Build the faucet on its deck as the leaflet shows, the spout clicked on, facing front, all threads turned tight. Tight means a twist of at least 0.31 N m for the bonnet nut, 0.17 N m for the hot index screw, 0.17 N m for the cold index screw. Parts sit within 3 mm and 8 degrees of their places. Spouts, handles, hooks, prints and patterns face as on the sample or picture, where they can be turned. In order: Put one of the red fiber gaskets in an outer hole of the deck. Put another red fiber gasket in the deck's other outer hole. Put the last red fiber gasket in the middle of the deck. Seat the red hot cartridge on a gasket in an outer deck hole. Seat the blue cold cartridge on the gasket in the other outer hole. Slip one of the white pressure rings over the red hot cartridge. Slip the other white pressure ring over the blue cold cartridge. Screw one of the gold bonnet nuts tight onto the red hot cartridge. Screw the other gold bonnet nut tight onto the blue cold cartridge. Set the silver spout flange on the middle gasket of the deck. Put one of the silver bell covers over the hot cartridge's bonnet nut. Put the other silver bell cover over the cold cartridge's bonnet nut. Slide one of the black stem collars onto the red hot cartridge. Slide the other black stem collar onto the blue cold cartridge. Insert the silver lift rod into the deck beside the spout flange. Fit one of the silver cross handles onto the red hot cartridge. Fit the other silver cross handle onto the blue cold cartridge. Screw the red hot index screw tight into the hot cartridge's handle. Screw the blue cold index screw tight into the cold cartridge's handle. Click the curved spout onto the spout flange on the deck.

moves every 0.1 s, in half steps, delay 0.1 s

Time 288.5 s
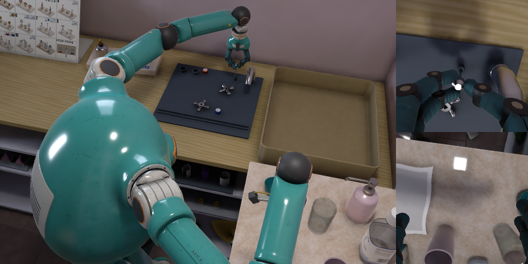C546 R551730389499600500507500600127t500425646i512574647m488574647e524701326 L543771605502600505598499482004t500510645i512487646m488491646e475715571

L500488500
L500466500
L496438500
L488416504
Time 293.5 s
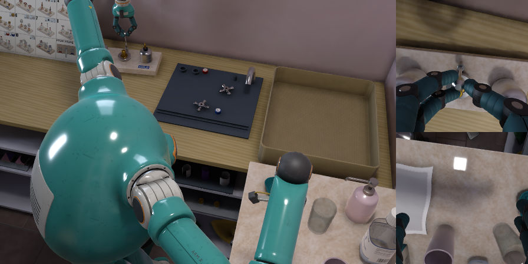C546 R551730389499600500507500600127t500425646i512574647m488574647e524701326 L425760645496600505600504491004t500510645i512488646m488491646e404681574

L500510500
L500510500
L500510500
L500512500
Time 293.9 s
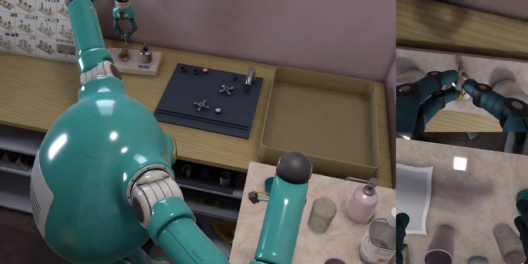C546 R551730389499600500507500600127t500425646i512574647m488574647e524701326 L425762645496600505600504491004t500510645i512488646m488491646e404682575

L501512498
L501510498
L500506500
L500500500
hold
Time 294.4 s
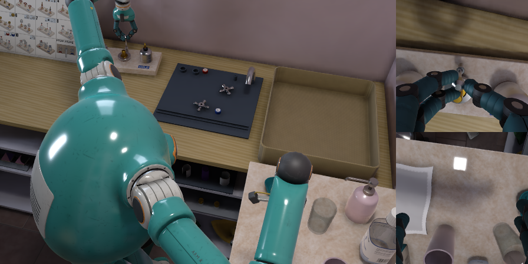C546 R551730389499600501507500600127t500425646i512574647m488574647e524701326 L425764644496600505600505491003t500510645i512488646m488491646e404683575

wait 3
L500500500
Lt500496498i500505498m500503499
Lt500501500i500501500m500501500
Lt500501500i500499500m500498500
Lt500502500i500497500m500497500
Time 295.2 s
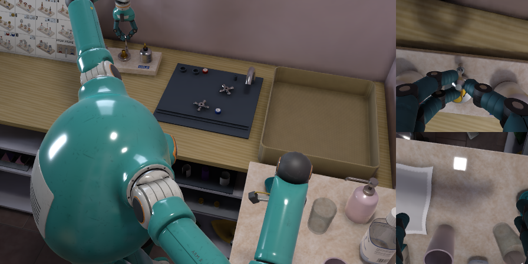C546 R551730389499600500507500600127t500425646i512574647m488574647e524701326 L425764644496600505600504491005t500511645i512487646m488491646e404682575

Lt500503500i500496500m500495500
Lt500507500i500494500m500492500
Li500494500m500492500
Li500498500m500495500
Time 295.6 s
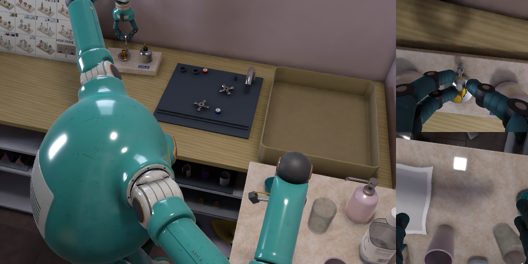C546 R551730389499600500507500600127t500425646i512574647m488574647e524701326 L425764645496600505600504491015t500516645i512482646m488485646e404682575

Li500501500
hold
hold
hold
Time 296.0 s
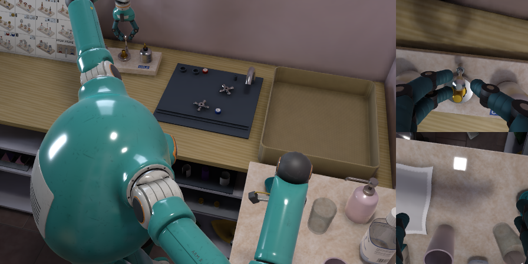C546 R551730389499600500507500600127t500425646i512574647m488574647e524701326 L425764645496600505600504491020t500519645i512482646m488482646e404683575

L500476500
L503452497
L522440477
L546446452t500505500i500495500m500495500
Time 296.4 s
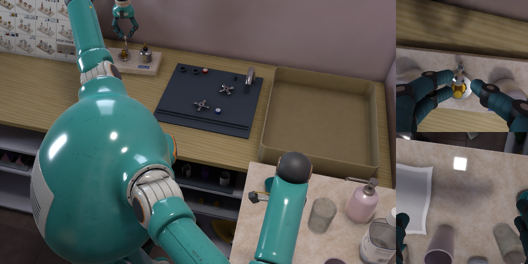C546 R551730389499600500507500600127t500425646i512574647m488574647e524701326 L426757644496600505600504491020t500519645i512482646m488482646e403678573

L565464431500496500500t500514500i500486500m500487500
L578484420498492499500t500515500i500485500m500486500
L585494414498492499500
L586498412499490497500
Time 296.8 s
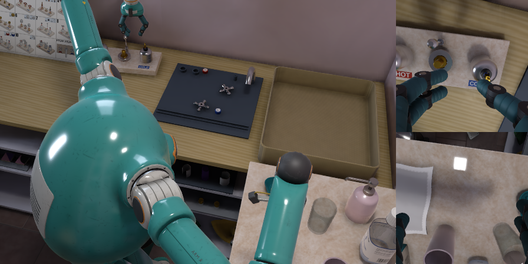C546 R551730389499600500507500600127t500425646i512574647m488574647e524701326 L441751628496600505600504495044t500532645i512470646m488470646e401671568

L586500412499488497500
L585500414499488497500
L585500414496488498500
L586500412496486498500
